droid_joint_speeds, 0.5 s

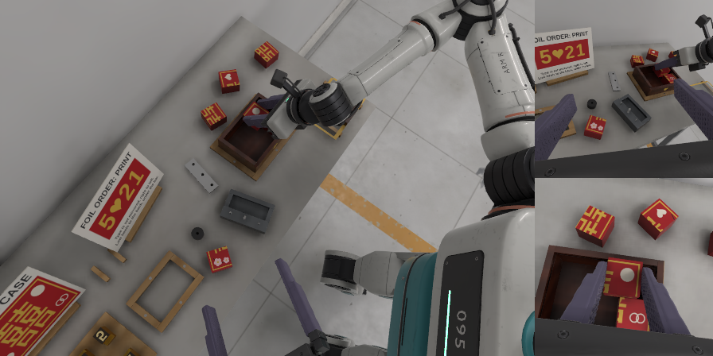R joints 101 73 -116 122 -133 68 85, 496 -385 66, 53 -23 -82, -39 -92 0, 45. L joints 82 59 -74 137 66 -42 -123, 427 17 260, 47 -75 -47, -65 -65 38, 128. Torso joints 303. Camera 445 26 859, -1 -31 -95, -97 -23 9

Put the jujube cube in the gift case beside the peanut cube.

[-0.11, -0.04, -0.03, -0.04, -0.11, -0.07, 0.09, 0.67, 0.00, 0.00, 0.00, 0.00, 0.00, 0.00, 0.00, 0.00, 0.000]
